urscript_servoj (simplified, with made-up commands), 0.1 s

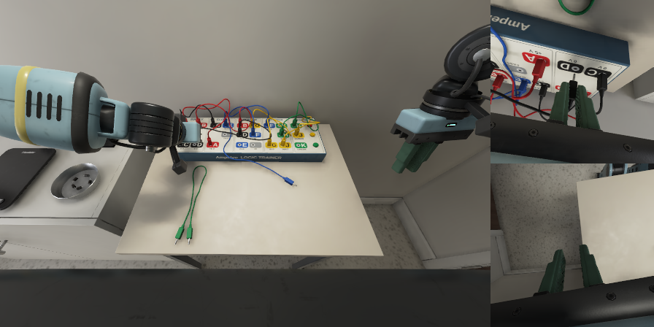R joints 150 62 -118 109 -67 98 -141, 416 -350 958, -29 -3 -96, -9 100 -1, 22. L joints 139 37 -123 118 -130 61 -83, 571 167 891, 64 -1 -77, 1 100 0, 11. Torso joints 372. Base. Head 0 54. Camera 200 0 1264, 59 0 -81, 0 -100 0
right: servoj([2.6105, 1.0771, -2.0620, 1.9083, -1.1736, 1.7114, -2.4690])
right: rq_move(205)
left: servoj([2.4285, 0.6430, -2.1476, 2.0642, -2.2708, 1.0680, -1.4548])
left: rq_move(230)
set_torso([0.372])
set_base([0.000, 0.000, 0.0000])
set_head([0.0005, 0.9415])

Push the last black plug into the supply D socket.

left: servoj([2.4256, 0.6431, -2.1477, 2.0630, -2.2765, 1.0680, -1.4510])
left: rq_move(255)
set_base([0.000, 0.000, 0.0001])
